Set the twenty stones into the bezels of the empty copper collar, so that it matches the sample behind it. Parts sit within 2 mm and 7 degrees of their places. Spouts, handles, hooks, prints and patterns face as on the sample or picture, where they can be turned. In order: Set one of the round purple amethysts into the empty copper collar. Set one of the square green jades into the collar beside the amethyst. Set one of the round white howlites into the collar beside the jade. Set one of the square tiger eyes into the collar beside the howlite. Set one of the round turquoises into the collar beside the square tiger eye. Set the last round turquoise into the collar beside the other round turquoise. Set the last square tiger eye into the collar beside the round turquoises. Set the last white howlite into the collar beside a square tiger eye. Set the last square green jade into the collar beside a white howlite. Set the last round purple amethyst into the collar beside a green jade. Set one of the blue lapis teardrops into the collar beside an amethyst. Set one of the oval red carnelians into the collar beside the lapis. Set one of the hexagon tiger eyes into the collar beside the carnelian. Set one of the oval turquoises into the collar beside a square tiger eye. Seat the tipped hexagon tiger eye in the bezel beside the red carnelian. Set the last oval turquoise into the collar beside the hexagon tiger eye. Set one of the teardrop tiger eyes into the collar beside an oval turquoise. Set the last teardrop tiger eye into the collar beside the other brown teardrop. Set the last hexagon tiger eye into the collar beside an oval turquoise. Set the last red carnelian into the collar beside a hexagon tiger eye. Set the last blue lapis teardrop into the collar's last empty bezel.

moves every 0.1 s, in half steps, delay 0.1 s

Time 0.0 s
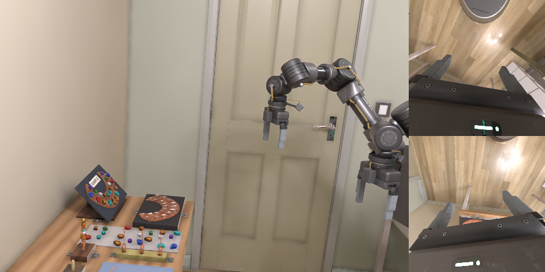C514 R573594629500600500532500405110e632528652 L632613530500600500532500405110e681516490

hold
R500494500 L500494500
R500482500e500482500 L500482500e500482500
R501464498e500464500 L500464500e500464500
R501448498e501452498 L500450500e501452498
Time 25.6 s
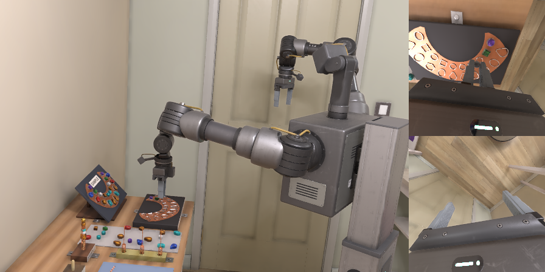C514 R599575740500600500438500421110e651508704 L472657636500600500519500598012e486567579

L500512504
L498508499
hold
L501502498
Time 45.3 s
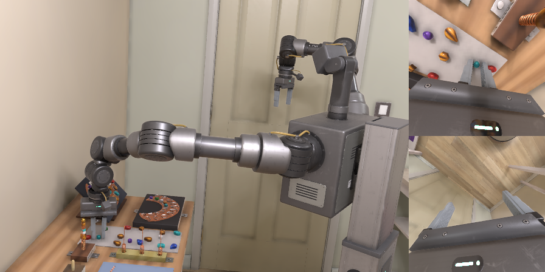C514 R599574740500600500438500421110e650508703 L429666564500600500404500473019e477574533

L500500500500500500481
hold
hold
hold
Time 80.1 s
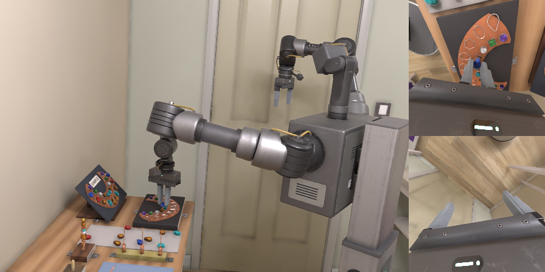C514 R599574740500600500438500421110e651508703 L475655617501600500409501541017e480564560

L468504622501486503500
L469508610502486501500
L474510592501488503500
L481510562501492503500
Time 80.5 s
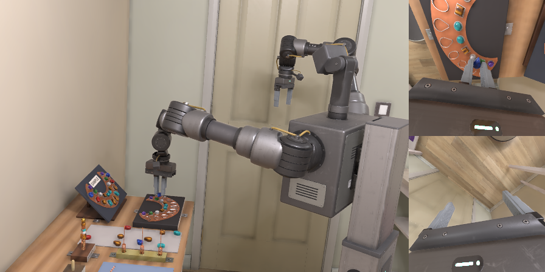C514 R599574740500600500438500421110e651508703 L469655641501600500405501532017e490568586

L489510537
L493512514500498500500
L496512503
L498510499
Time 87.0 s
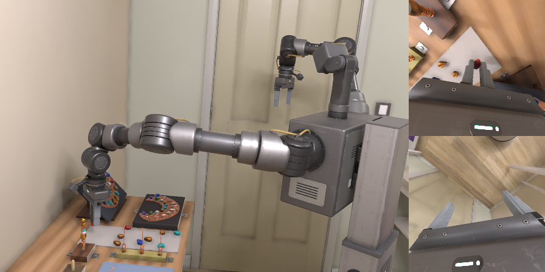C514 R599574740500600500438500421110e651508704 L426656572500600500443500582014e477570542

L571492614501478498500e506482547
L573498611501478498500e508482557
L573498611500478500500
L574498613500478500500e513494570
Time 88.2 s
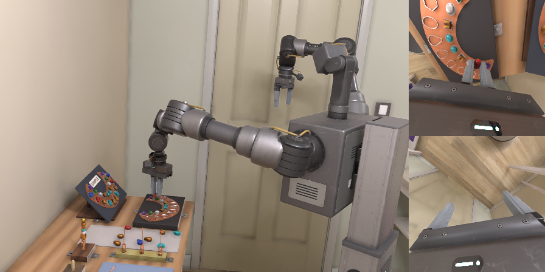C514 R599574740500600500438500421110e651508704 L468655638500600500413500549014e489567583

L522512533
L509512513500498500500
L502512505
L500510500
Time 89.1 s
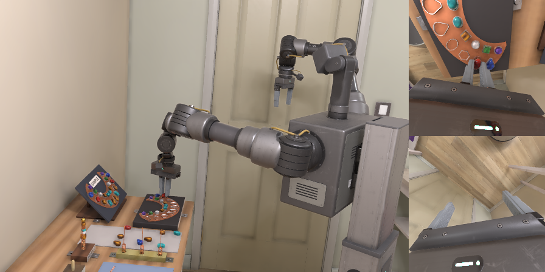C514 R599574740500600500438500421110e651508704 L474659646500600500410500544014e493571591

L500502500
L500506500500498500500
L500510500
L500510500
L500510500
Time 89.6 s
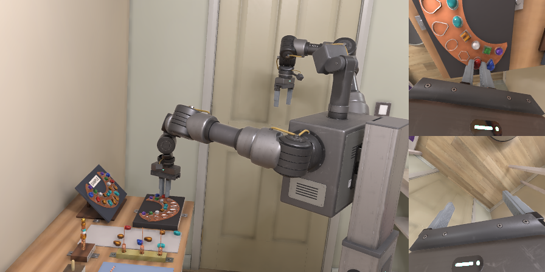C514 R599574740500600500438500421110e651508704 L474660646500600500410500543014e493571591

L500508500
L500506500
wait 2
L500504500500500500510
L500504500500500500504
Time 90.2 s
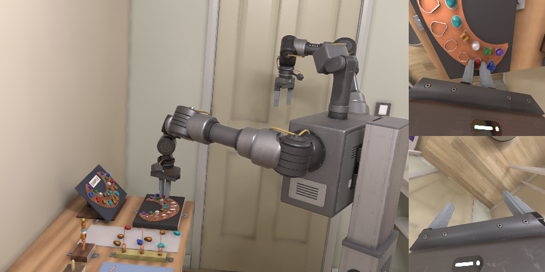C514 R599574740500600500438500421110e651508704 L474661646500600500410500543014e493572591

L500500500
L500486500
L498472495500502500508
L490470471500510500500
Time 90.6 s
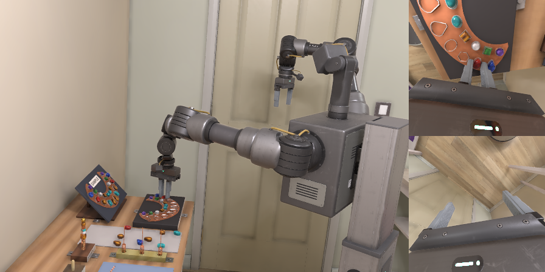C514 R599574740500600500438500421110e651508704 L474661646500600500410500543018e493572591

L479478441500522500500
L468488409500532500500
L460492390501540498500e455468396
L456496379501544498500e458474389
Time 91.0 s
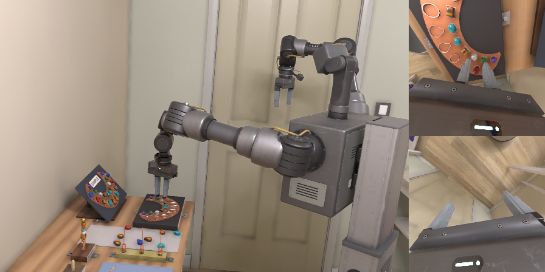C514 R600575740500600500438500421110e651508704 L470656637500600500416500554027e487567581

L456496379500546500500e466478390
L458498380500546500500e474482392
L458500380500546500500
L458500380498544499500
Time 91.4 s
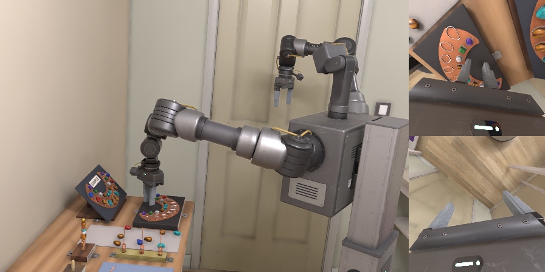C514 R599574740500600500438500421110e651508704 L462655613500600500437500578027e480562559

L456500379500544500500
L458504380500544500500e495506400
L460508381500544500500e499510406
L463516393500540500500e502516419
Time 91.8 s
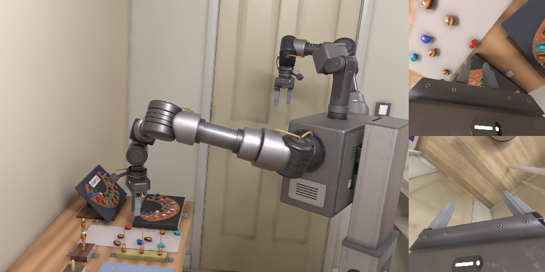C514 R599574740500600500438500421110e651508703 L453656589500600501463499593027e478561538

L467522411499534502500e503522435
L477528438499524502500e501528456
L485526462499514502500
L494518484498506499500
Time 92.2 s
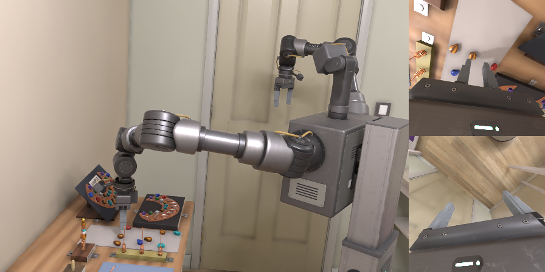C514 R599574740500600500438500421110e651508704 L447660570500600500486500599027e478565524

hold
hold
L500500500500500500500
hold
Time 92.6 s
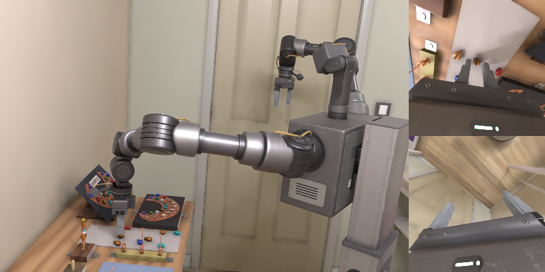C514 R599574740500600500438500421110e651508704 L446662568500600500489500599027e478567523

hold
hold
L502508501500502500500
L502516501
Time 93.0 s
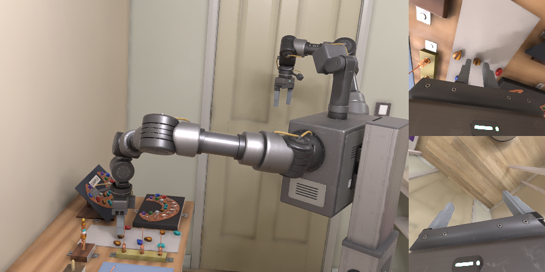C514 R599574740500600500438500421110e651508704 L446662568500600500489500599027e478567523

L500520500500504500500
L500516500
L500510500
hold
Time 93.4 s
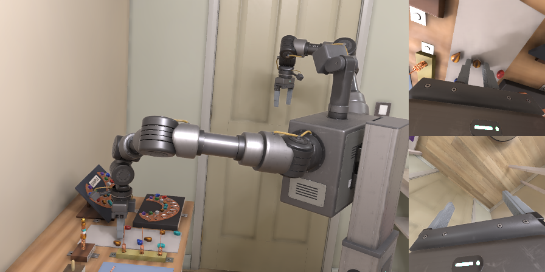C514 R599574740500600500438500421110e651508704 L446666568500600500491500600027e478569524

L500502500
L500500500500500500473
hold
hold
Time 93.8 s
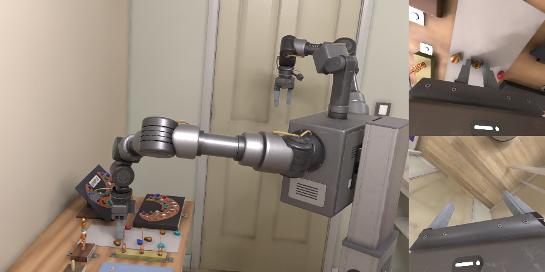C514 R599574740500600500438500421110e651508704 L446666568500600500491500600024e478569524

hold
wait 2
L500482500
L503466504
L512452526502494501500
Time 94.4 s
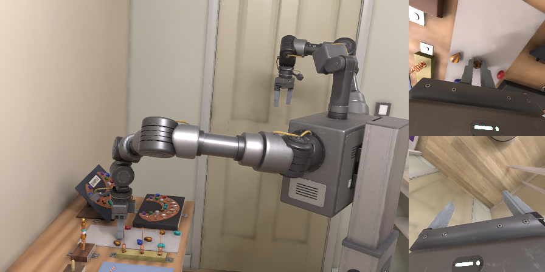C514 R599574740500600500438500421110e651508704 L446665568500600500491500600017e478569524

L526452552500486500500
L540460584500480500500
L548472603500476500500
L553486612500474500500
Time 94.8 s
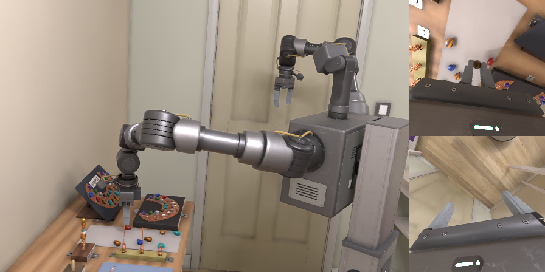C514 R599574740500600500438500421110e651508704 L450656577500600500483500599017e478564528

L553494612500472500500e500496593
L554498613500472500500e504498597
L553500612500474500500e509500597
L554500613500474500500
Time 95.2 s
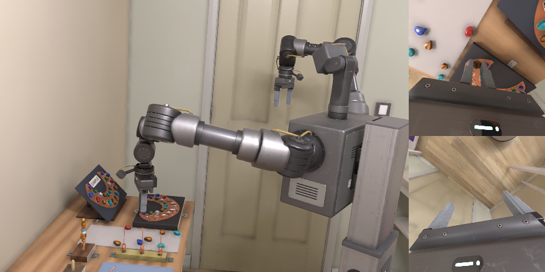C514 R599574740500600500438500421110e651508703 L460655599500600500466500594017e478563545

L553500612500472500500
L554502613501472498500e526504603
L550502608501474498500e535494603
L545504600502478501500
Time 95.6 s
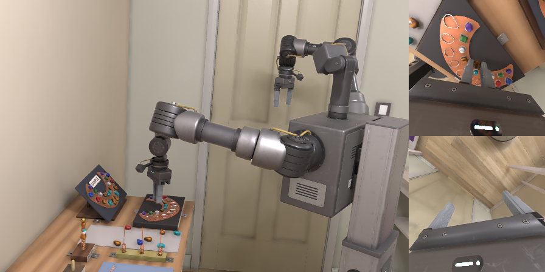C514 R599574740500600500438500421110e651508704 L471655622500600500448500586017e482565566

L540508584502480501500
L528510558502486501500
L517514535500492500500
L505512513500496500500
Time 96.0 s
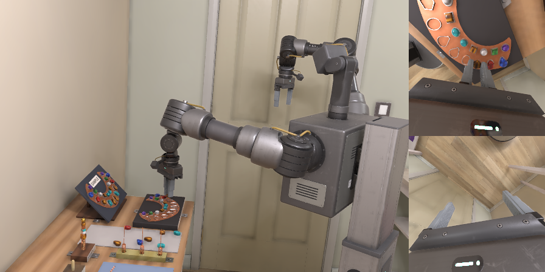C514 R600575740500600500438500421110e651508703 L479656639500600500437500578017e488566582

L501512503
hold
L500506500
hold
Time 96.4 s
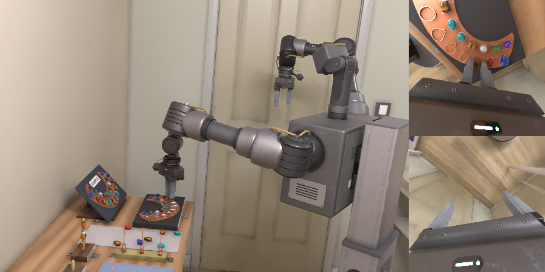C514 R599574740500600500438500421110e651508703 L480658641500600500436500577017e489568584

hold
hold
L501502498
L501506498
L501508498
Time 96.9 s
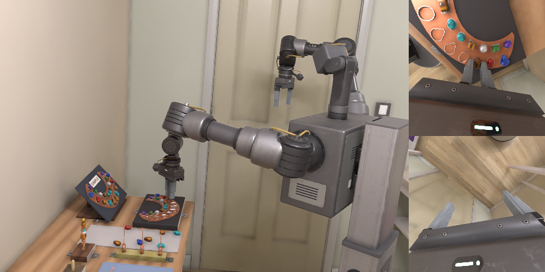C514 R599574740500600500438500421110e651508703 L480659641500600500436500577017e489568584

L500510500
L500510500
L500508500
L500504500
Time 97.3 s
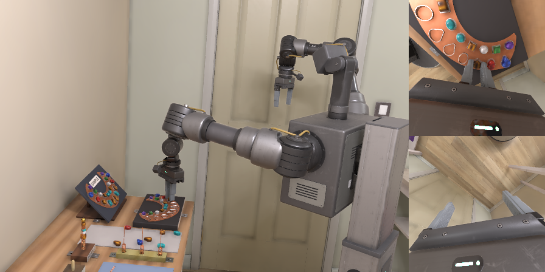C514 R599574740500600500438500421110e651508703 L480661641500600500436500577017e489570584

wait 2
L500502500500500500510
L500502500500500500504
L500494500
L500480500
L502470486500506500508
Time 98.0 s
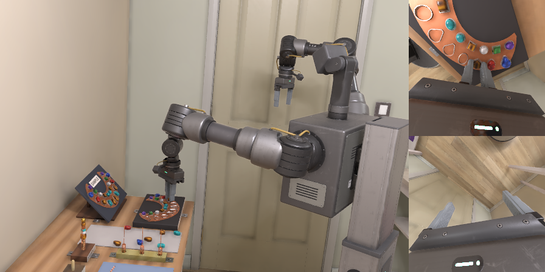C514 R599574740500600500438500421110e651508703 L480661641500600500436500577017e489570584

L508472461500516500500
L513482431500528500500
L518490407500538500500e467474413
L519494391500544500500e468472400
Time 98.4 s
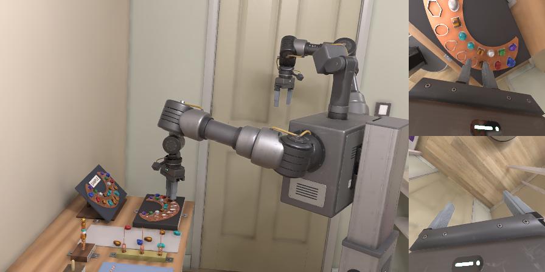C514 R599574740500600500438500421110e651508703 L482656632500600500446500584025e486566577

L521498388500546500500
L522500391498546499500
L523498393498546499500
L522502391498546499500
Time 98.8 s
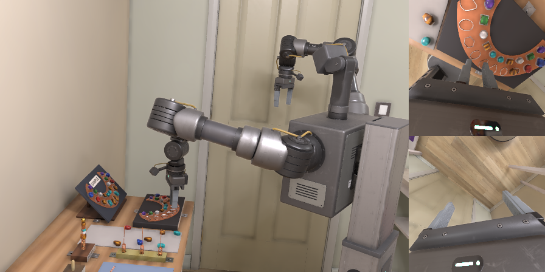C514 R599574740500600500438500421110e651508703 L486655610499600500476500597025e480561557

L522506391500546500500
L520512399501542498500
L519520409499536497500
L514526429498528499500
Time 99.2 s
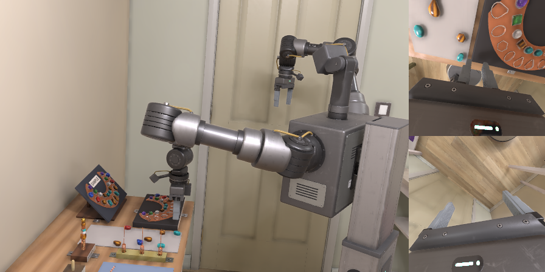C514 R599574740500600500438500421110e651508703 L490657589500600501506499600025e478561537

L508528455498520499500e499514464
L504524478500510500500e501508489
L502514492e500504496
hold
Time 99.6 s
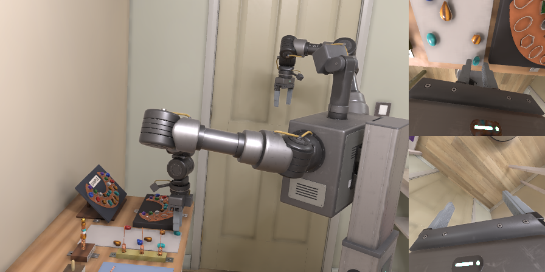C514 R599574740500600500438500421110e651508703 L492662581500600500518500598025e478564529

hold
hold
hold
L500508500500504500500
L500518500500506500500
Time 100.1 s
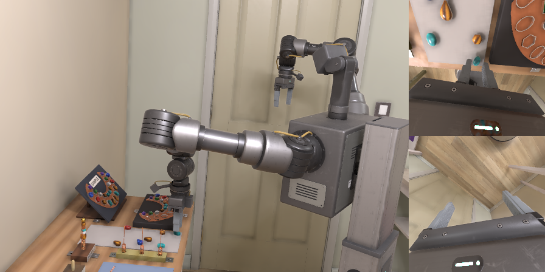C514 R599574740500600500438500421110e651508703 L492662581500600500518500598025e478565528

L500520500500506500500
L500516500500504500500
L501510498
hold
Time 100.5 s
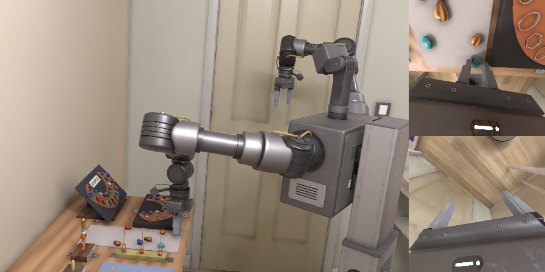C514 R599574740500600500438500421110e651508703 L492666581500600500521500598025e478567529

L500502500
L500500500500500500475
hold
hold
hold
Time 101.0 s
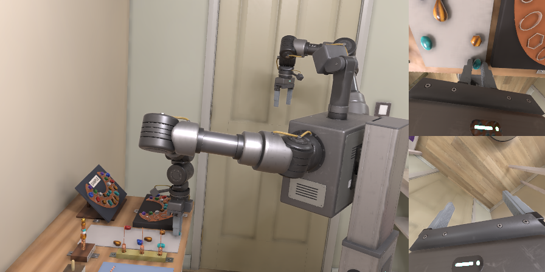C514 R599574740500600500438500421110e651508703 L492666580500600500521500598015e478567529

hold
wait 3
L500482500
L500464504500498500500
L498452528500490500500
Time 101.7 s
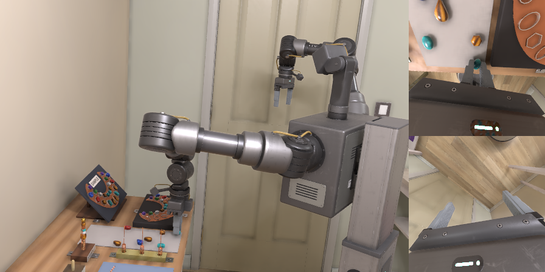C514 R599574740500600500438500421110e651508703 L492664581500600500521500598014e478567529

L493452556498478499500
L488462590498466499500
L485474610500456500500
L483486618500452500500
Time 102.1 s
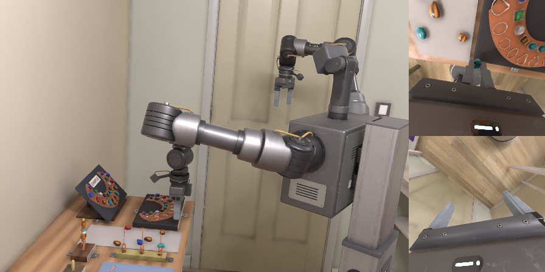C514 R599574740500600500438500421110e651508703 L490656593500600500504500600014e478561537

L484494617500452500500e512498608
L484500617499454502500e517504608
L483502618501454503500e523510609
L486506607502458501500e525518596
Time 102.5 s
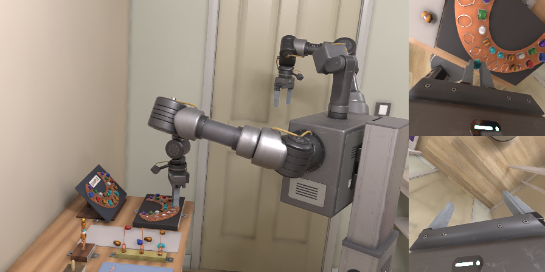C514 R599574740500600500438500421110e651508704 L487655617500600499472501596014e480561559

L488510590502464501500e524516578
L491512560502476501500
L494512535502484501500
L496512513
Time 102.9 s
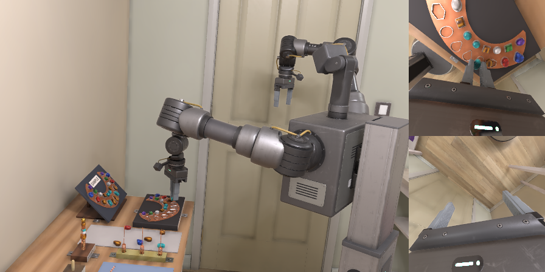C514 R599575740500600500438500421110e651508704 L485657633500600500452500587014e485564575

L498512504
L500510500
hold
hold
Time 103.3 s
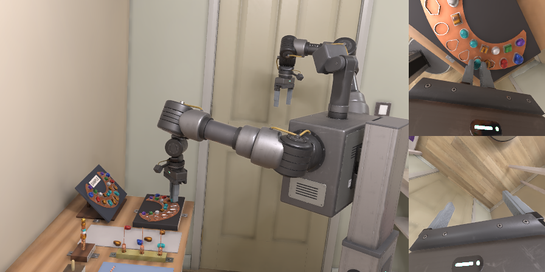C514 R599574740500600500438500421110e651508704 L484659634500600500450500586014e486566577

hold
hold
L498504499500502500500
L498508499
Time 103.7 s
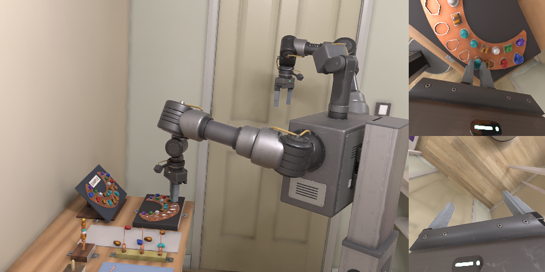C514 R599574740500600500438500421110e651508704 L484659634500600500450500586014e486566577

L498512499500502500500
L499516502
L497520501498502499500
L496522503
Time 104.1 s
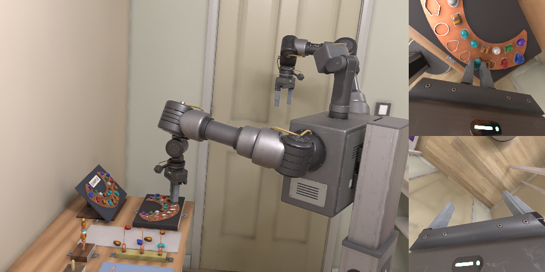C514 R600574740500600500438500421110e651508704 L485659633500600501451499587014e486566577

hold
hold
hold
hold
